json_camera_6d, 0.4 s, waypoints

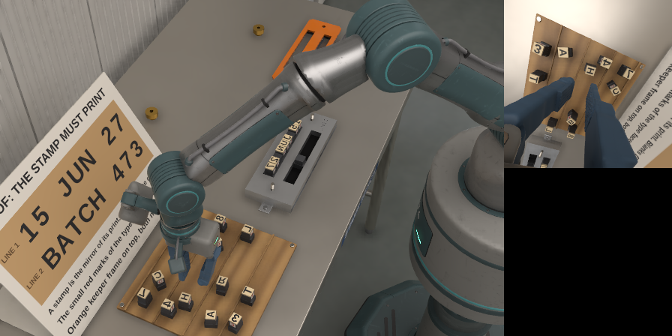R -115 184 1222, 0 65 76, -95 -25 21, 24. Base. Camera 1129, 0 -66 -76
{"arm": {"position": [-0.115, 0.184, 1.222], "rotation": [-0.321, 0.722, -0.612, -0.947, -0.247, 0.206], "gripper": 0.024}, "base": [0.000, 0.000, 0.000]}

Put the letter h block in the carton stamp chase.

{"arm": {"position": [-0.128, 0.212, 1.227], "rotation": [-0.321, 0.718, -0.618, -0.947, -0.244, 0.208], "gripper": 0.024}, "base": [0.000, 0.000, 0.000]}
